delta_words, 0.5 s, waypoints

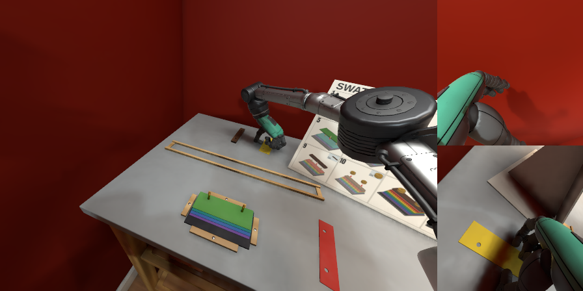R 233 313 472, 1 100 0, 88 -1 -48, 23, tips 16 21 106, 17 73 107, 6 43 74, -10 40 66, -22 39 60. L -336 -78 -133, 20 36 91, 98 -10 -18, 96, tips 15 12 123, 21 -106 124, 4 -106 125, -13 -107 122, -28 -104 102. Base. Head -20 14. Camera 309, 7 57 82, 99 -13 0

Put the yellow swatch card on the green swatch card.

R left 1 up 8 tipaway 0 close 16t500505498i501493498m500500497r500500497l501500498 L away 1 B500500500 E501500
